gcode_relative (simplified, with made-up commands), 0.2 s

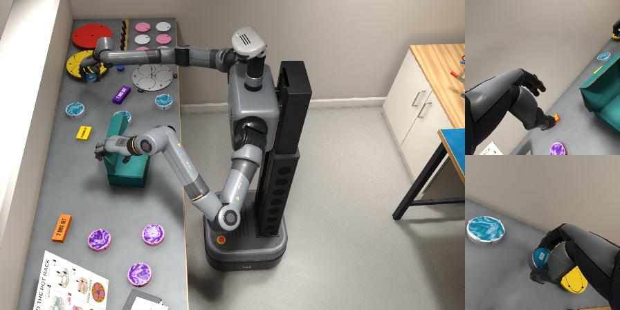R 761 -424 953, 0 1 -100, 95 -32 0, 48, tips 17 11 124, 26 76 125, 6 77 124, -15 70 121. L 556 257 1202, 30 -10 -95, -89 32 -32, 59, tips 17 -9 124, 27 -84 124, 6 -84 124, -16 -85 121. Base. Camera 290 1207 2408, -9 -61 -79, -100 8 5

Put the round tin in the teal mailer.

T1 G91 G1 X-12.3 Y1.7 Z-0.1 A0.0 B0.0 C0.5 S33.8
T2 G91 G1 X0.0 Y0.0 Z0.0 A0.0 B0.0 C0.0 S59.2
